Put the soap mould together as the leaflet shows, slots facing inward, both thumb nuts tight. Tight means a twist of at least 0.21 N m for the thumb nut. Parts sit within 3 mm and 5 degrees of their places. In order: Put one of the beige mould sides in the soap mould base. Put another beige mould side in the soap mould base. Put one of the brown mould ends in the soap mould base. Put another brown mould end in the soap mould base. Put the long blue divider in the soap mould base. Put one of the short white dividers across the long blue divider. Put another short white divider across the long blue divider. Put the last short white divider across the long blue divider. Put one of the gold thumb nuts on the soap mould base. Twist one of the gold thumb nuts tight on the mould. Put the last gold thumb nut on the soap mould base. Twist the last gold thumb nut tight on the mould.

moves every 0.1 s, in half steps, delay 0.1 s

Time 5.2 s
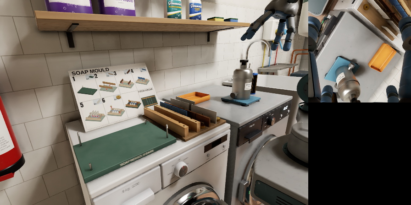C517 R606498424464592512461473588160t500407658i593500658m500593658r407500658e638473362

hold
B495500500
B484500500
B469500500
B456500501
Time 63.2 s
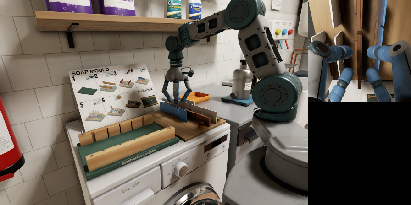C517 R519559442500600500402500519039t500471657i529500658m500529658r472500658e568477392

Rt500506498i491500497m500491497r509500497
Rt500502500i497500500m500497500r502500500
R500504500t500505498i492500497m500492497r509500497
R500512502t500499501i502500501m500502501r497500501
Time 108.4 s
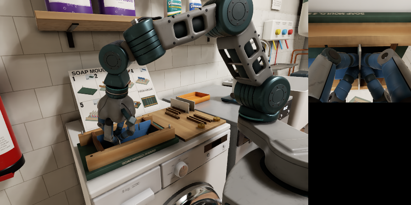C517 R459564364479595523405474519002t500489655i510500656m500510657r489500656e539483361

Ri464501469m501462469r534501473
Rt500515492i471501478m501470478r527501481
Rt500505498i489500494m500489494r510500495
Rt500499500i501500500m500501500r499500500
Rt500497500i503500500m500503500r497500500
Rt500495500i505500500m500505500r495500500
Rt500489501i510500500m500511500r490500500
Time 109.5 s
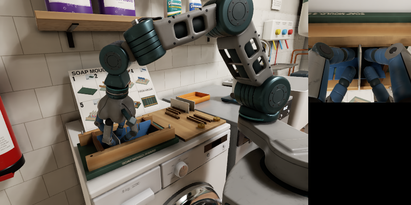C517 R459564364479595523405474519029t500475657i524500657m500524657r476500657e540483361

R500478500
R500466502m500499500
R502456506
R511456513498500502500
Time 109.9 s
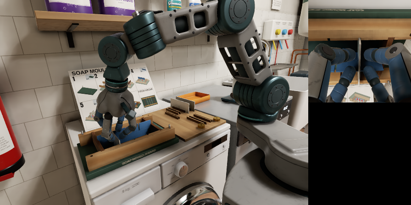C517 R460558365479595523405474519026t500477658i524500657m500523658r477500658e541481361

R521462523496498504500
R534478538496498504500
R543490551494498504500
R552498563492498506500
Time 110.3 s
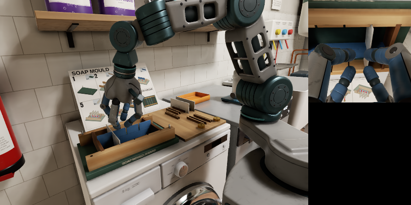C517 R465552371476595521406472518026t500477658i524500657m500523657r477500658e548478364

R561498572493498508500
R569498580492498506500
R573500586492498506500
R578500593
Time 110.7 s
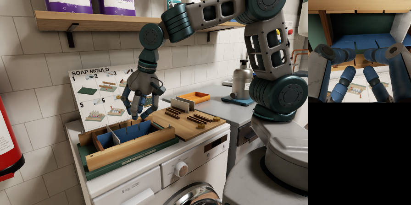C517 R478552386470594515407468518026t500477658i524500657m500523657r477500658e565474371

R580500597496500502500
R580500597
R582500597
R582500597502500498500
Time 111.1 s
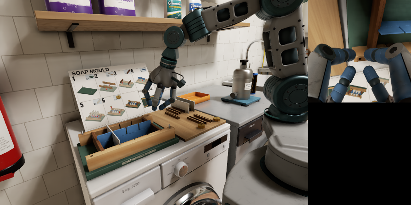C517 R498552410468594513408466519026t500477658i524500657m500523657r477500658e583472374

R580500595504500496500
R576500592506500494500e525508511
R571500586508502494500e521510511
R565500578508502494500
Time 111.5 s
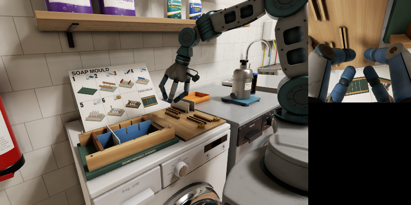C517 R512552427471594516407469518026t500477658i524500657m500523657r477500658e587473376

R558502571507502492500
R550508561507502492500
R543516549508502494500
R530524538508502496500
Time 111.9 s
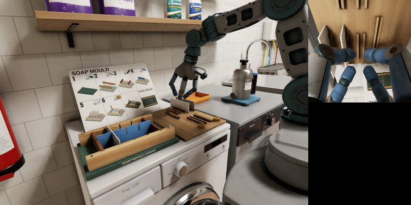C517 R525553442476595521405473517026t500477658i524500657m500523657r477500658e590474378

R522528527506502496500
R511524513
R504518504
hold
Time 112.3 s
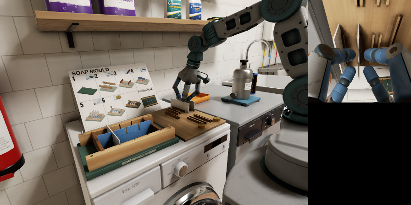C517 R529559447479595524405474517026t500477658i524500657m500523657r477500658e589475381

hold
R500500500
hold
R500502500
R498510500
R498518500
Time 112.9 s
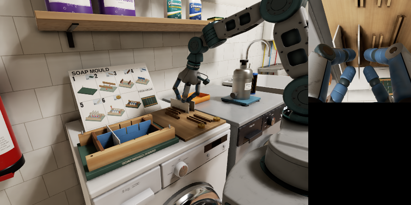C517 R529559447479595524405474517026t500477658i524500657m500523657r477500658e589475381

R498524500
R498526500
R500520500
R500514498
